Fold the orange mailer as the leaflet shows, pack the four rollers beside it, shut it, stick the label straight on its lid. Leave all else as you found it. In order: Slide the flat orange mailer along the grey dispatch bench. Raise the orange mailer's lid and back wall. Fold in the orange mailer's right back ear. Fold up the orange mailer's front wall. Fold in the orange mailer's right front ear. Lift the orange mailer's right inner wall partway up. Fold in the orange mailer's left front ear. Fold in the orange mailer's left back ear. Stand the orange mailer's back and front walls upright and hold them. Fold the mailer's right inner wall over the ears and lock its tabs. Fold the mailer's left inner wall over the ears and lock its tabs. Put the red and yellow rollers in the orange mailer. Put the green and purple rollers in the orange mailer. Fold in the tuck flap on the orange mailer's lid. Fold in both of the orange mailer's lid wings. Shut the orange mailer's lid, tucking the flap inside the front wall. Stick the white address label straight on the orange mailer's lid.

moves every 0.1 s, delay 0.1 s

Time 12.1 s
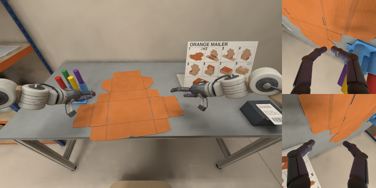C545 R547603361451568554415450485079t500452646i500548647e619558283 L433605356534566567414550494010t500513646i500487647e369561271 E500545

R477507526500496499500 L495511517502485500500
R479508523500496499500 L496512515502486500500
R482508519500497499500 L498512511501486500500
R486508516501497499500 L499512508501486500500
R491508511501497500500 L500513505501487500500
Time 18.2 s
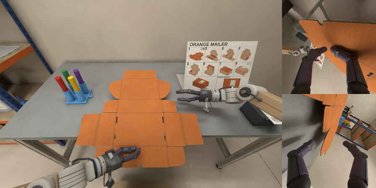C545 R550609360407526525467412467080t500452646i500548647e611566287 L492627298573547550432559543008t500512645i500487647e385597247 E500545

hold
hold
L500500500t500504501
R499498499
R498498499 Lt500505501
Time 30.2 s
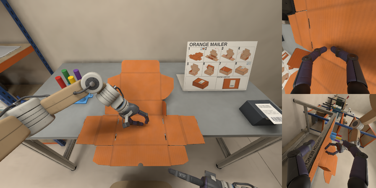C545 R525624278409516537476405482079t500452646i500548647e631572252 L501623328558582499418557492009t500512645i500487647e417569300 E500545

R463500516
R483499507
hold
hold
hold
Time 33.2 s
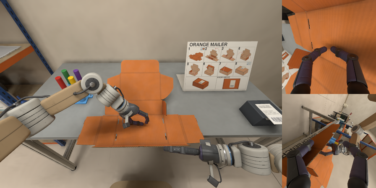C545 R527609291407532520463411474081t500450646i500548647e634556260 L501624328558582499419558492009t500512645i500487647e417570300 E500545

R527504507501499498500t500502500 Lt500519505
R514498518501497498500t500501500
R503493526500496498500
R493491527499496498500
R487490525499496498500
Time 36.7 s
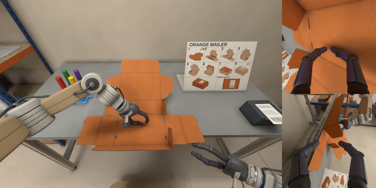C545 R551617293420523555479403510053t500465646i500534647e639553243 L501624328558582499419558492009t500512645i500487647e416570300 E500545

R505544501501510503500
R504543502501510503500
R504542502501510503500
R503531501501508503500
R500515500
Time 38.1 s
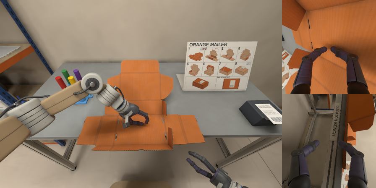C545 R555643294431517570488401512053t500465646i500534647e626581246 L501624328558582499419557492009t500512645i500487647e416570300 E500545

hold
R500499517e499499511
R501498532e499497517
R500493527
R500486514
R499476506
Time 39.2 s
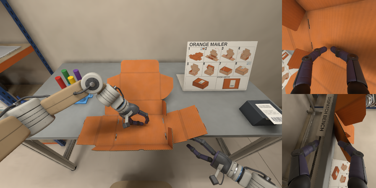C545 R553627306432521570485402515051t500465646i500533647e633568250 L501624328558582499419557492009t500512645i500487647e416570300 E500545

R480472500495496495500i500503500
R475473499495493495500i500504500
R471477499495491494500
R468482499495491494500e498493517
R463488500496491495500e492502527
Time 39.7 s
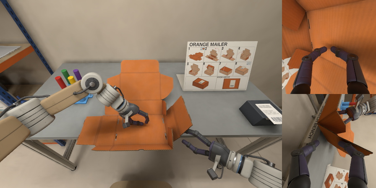C545 R542614306429534562474406522052t500465646i500534646e636559251 L501623328558582499419557492009t500512645i500487647e416570300 E500545

R463495500497492497500i500503501e487509530
R481498498499495498500
R502498495
R521499491500501500500
R532501486500503501500 L499505496
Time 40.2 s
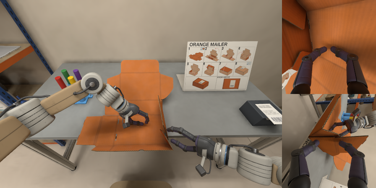C545 R530611305425540552467408523055t500465646i500536647e634560259 L501624328558582499419557492009t500512645i500487647e417570300 E500545

R531505478 L499498497
R523508475i500499500 L499491497t500518505e499491504
R512505483 L498493497t500515503
R502501493i500498500 L498498498t500508501
Lt500503500
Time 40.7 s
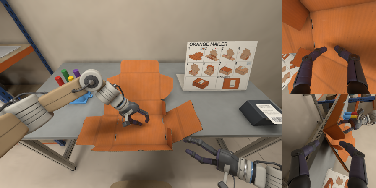C545 R544613295426539554468408523055t500465646i500536647e638553245 L501620328557582499418557492021t500524649i500487647e416567301 E500545

Lt500500499
Lt500498499
Lt500496499
L498499498t500494499
Lt500493499
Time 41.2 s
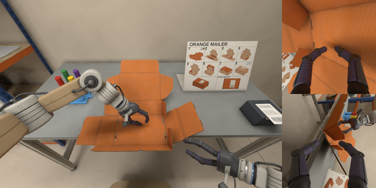C545 R544614295426539554468408523054t500465646i500535647e639553244 L501621327557582498418557492019t500523648i500487647e416567301 E500545

L498499498t500493499
Lt500495499
hold
hold
R495485502502489503500 L505486499501500498500t500511499i500489500e500489504
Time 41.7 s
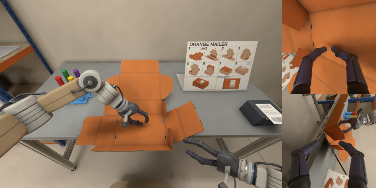C545 R544614295426539554468408523054t500465646i500535647e639553244 L500621327557582498418557492010t500514647i500487647e415567300 E500545

R491471506503478505500 L508475499501501496500t500523500i500477500e499484506
R487466508502474504500 L504475499502501495500t500526500i500474500e495490503
R480468508501475502500 L496481499502501494500
R466468509499476497500 L481484497503501492500
R455470511498478491500 L468486495503501491500
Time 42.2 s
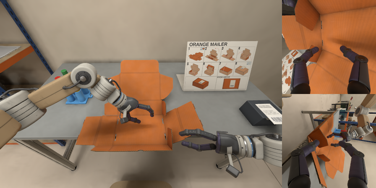C545 R535599298409534523467406508054t500465646i500535647e639548248 L501611327564577500423564495062t500540646i500462647e412563301 E500545

R449476518498483484500e468491577 L455488494503501490500i500498500
R450485527499488479500e453477584 L449490492504502490500
R455494532500492476500e441470578 L447492489504502490500
R460503535500496475500 L449494486504501490500
R467517536500500474500 L454496483505501490500
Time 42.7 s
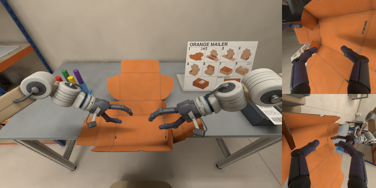C545 R511592311423563499437423499053t500465646i500535647e620540286 L476605323577564504436577501066t500542646i500459647e386567286 E500545

R475532534501502473500 L457499481506501491500
R483544524501502476500 L459501478507501491500
R490550511501501482500 L461502475508501491500
R496546504501501487500e462513509 L464504471509500491500
R500535500501501492500e476512505 L470505468508500491500
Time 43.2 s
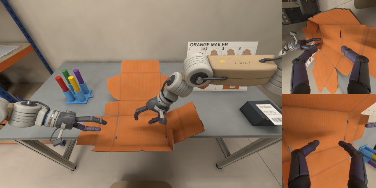C545 R501614324455589499411455500053t500465646i500535647e584535305 L454605311586550511449585513066t500542646i500459647e365564259 E500545

R501524498e488510502 L477506466508501492500
R501514499501500499500 L485508464507501493500
R502508499 L494512461506500494500
L500514461506500495500
Rt500494502 L502509476
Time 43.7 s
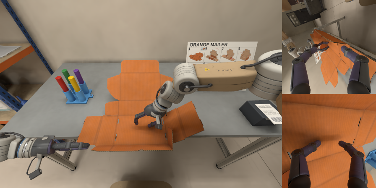C545 R501622325461592501408461500049t500470644i500535647e577538308 L445610292592536516460588525066t500542646i500459647e356550241 E500545

L501502492501500499500
Rt500492503
Rt500491503
Rt500490503
Rt500489503
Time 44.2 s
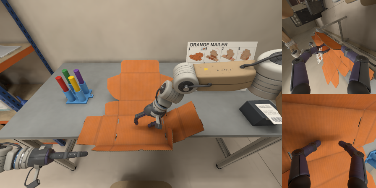C545 R501622325461592501408461501049t500469645i500535647e577537308 L445612289592534517462588527066t500542646i500459647e356548240 E500545

L502499500
Rt500488503 L503498500
Rt500488502
Rt500487502
Rt500487502
Rt500486502
L508500501
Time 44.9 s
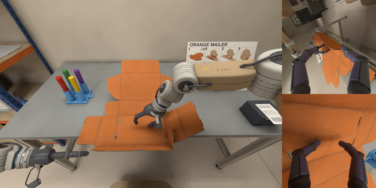C545 R501622325461592500408461501051t500468646i500535647e577537308 L446612289592534517462588527066t500542646i500459647e356549240 E500545

Rt500486502 L523502504
Rt500485502 L532502508
L526500514
Rt500484502 L516496519500501501500
L508491523500503501500
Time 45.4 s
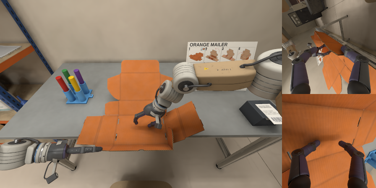C545 R501621325461592501408461501051t500467646i500535647e577537308 L457613294592534517462588527066t500542646i500459647e359560243 E500545

L507488526500504501500
Rt500484502 L510487525500504501500
L516488520499504502500
Rt500484501 L523490515498504502500
L527492509498505502500t500499499
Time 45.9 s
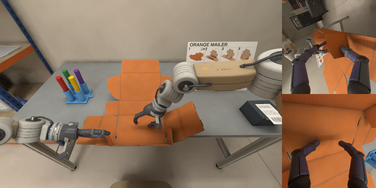C545 R501621326461592501408461501052t500467646i500535647e577537308 L463607306593536509463588529067t500542646i500459647e364568254 E500545

L528496501498506502500
L529498495497507502500
L527500492497507502500
L524503488497507501500
L521507483497506501500
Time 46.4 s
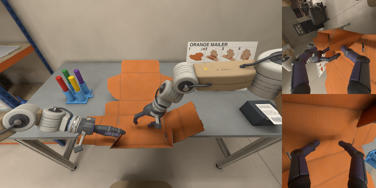C545 R501621325461592501408461501052t500466645i500535647e577537307 L477607305592539496463589529066t500542645i500459647e373575267 E500545

Rt500485502 L516509482498504502500t500499501
L508504489t500499501
L497500498
L482496504501499500500
L470494507504498500500
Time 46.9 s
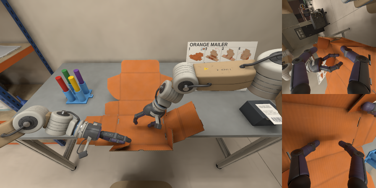C545 R501621325461592501408461501052t500466645i500535647e576537307 L480609300591541491463589529065t500541646i500459647e377578269 E500545

L463495510507496501500
L460496514510495503500
L460497517512496504500t500501500
Rt500486502 L461498522513497503500
L465500532512501503500
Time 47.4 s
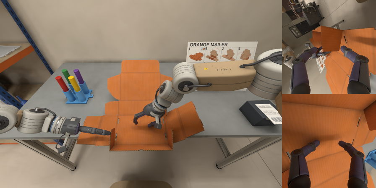C545 R501621325461592501408461500052t500466645i500535647e577537308 L459608308589545505457581540065t500541646i500459647e366568260 E500545

L473502540511504502500
L481503544511506502500
L488505545510505502500
L496509544508503500500
L501514541508501499500
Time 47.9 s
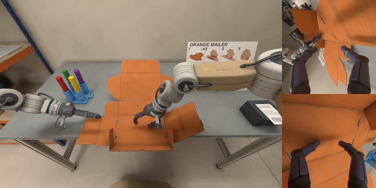C545 R501621325461592501408461501052t500466645i500535647e577537307 L447610331589545508459570559066t500541646i500459647e370565270 E500545

L504516535507500498500
L510513523505501498500
L523508508503502498500
L530501494501503500500
L523491484499503504500
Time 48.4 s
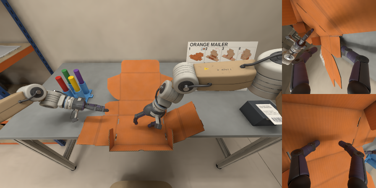C545 R501621325461592501408461501052t500467645i500535647e577537307 L453617343591540508465566566066t500542646i500459647e383567284 E500545

L514483479498503507500
L513480479497503508500
L517480481498503508500
L524482485499504507500t500498500
Rt500486503 L528487488500505506500
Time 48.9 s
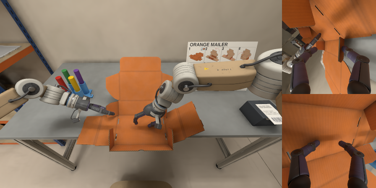C545 R501621325461592501408461500052t500467645i500535647e577537307 L462609333585552502460563566068t500544646i500459647e380566282 E500545

L529494492501504504500t500497499
L530499496502504503500t500496499
Rt500486502 L529503503503504502500
L527508508504503501500
L523513512505502500500
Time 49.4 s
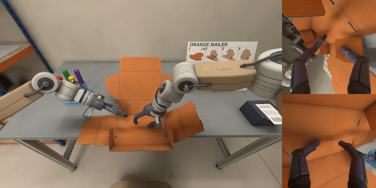C545 R501621325461592501408461501051t500467646i500535647e577537307 L477608332582558497461558571065t500540645i500459647e388566289 E500545

L515514512505502499500
L508508507t500501501
Rt500486501
Lt500502501
hold
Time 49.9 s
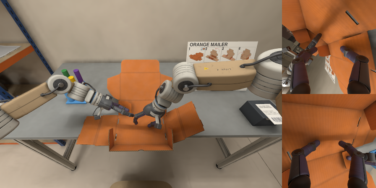C545 R501621325461592501408461501051t500467646i500535647e576537307 L483613336582557498464555575064t500540646i500459647e394568292 E500545

L496499496t500502500
L485497490501500498500
L474495487503500496500t500502500e473500481
L468494487504501494500e470498477
L464493487505502492500
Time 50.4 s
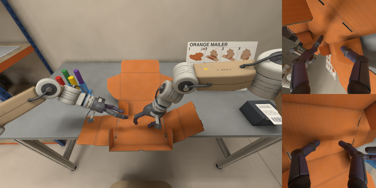C545 R501622325461592501408461501052t500467645i500535647e576537307 L474612332584554500465554577066t500541646i500459647e387569287 E500545

Rt500486502 L459493489506503489500
L461490493508503487500
L472486500510503487500t500499500
L484483507510503488500
L493479514510503489500
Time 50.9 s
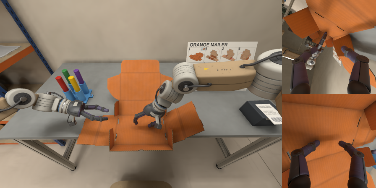C545 R501622325461592501408461500052t500467645i500535647e577537307 L456606330594535502480547586066t500542646i500459647e374567275 E500545

L499480519510502489500
L505488521510501489500
L514497522510501490500
L528506525510500491500
L532509522508500494500
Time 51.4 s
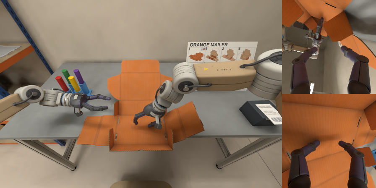C545 R501622325461592501408461501052t500467645i500535647e577537307 L459600341599515504492533594066t500541646i500459647e380568281 E500545

L520505511505499497500
L506500502
hold
hold
L511502496501500501500
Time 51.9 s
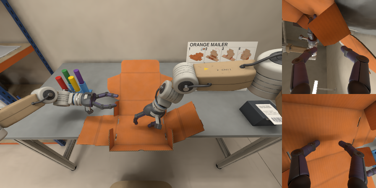C545 R501622325461592501408461501052t500467645i500535647e577537307 L465602346599510505492527596066t500541646i500459647e388571287 E500545

L520506493502500501500
L515507490502500501500
L506506489
L501502486
L500498484
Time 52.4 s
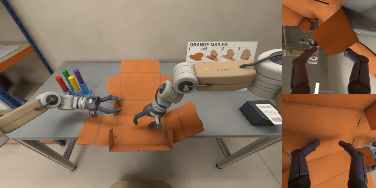C545 R501622325461592501408461501052t500467645i500535647e576537307 L471605342599511505492525597066t500541646i500459647e388574284 E500545

L500496482500501500500
L501496480
L501498480500502500500
L500500481
L500501481499502499500
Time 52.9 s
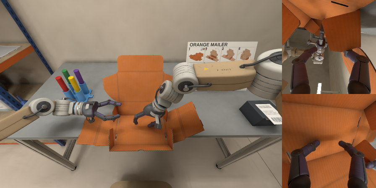C545 R501622325461592501408461500052t500467645i500535647e577537307 L471604332599511504494523597066t500542646i500459647e382576277 E500545

L500502480
L500504481499502500500
L500505483499502500500
L501504489499502500500t500501499
hold
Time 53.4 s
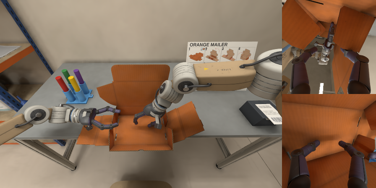C545 R501622325461592501408461500052t500467645i500535647e577537307 L470606323599511501496524597066t500541646i500459647e378578271 E500545

hold
Rt500485502
R501504498
R501492498500500506500
R501477497500500510500 Lt500500501
R500465494501500515500t500496501
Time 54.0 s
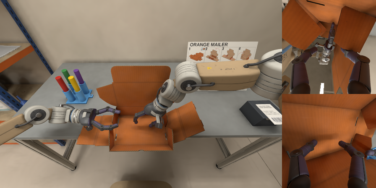C545 R501619325457590501410457501063t500455647i500535647e579537307 L471605322599511500497523597065t500541645i500459647e378578271 E500545

R499460490502501519500t500509499
R499457483502502523500t500511499
R498457476503503526500t500509499
R496470469504503527500t500505499e545525476
R494484462505503526500
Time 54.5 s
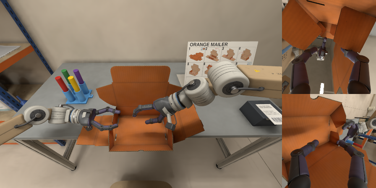C545 R498597317426566508434425501055t500463647i500535647e601539299 L470606322599511500497523597066t500542646i500459647e378578271 E500545

R492494453506503525500
R489501445507503524500
R487509444508504521500
R487517452508506518500
R489529473507506514500
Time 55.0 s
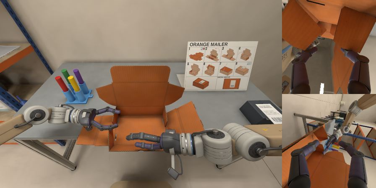C545 R492596291406529519469405493053t500465646i500535647e614567284 L470605322599511500497523597066t500542646i500459647e378578271 E500545

R492536494506506510500e489542469 L500502498
R495522511504504506500 L500503498502500500500
R499502519502502502500 L500504498506501500500
R500496517 L501505499507501500500
R501496510 L501504499507501500500
